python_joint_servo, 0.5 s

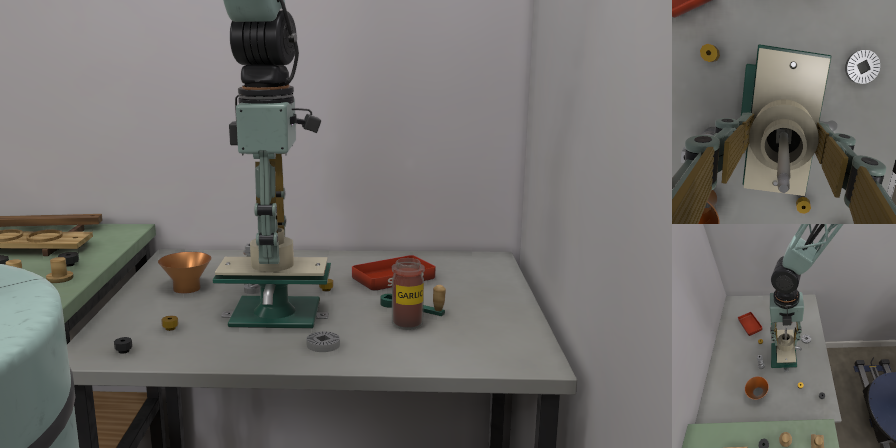R joints 59 52 100 0 28 -103, 444 -683 135, 0 0 -100, -71 71 0, 72. Torso joints 149. Base. Camera -550 45 512, 72 -64 -27, -66 -75 -1
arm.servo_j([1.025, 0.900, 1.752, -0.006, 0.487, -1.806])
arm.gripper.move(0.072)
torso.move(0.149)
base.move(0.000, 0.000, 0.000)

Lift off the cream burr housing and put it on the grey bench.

arm.servo_j([1.025, 0.770, 1.741, -0.005, 0.629, -1.806])
arm.gripper.move(0.063)
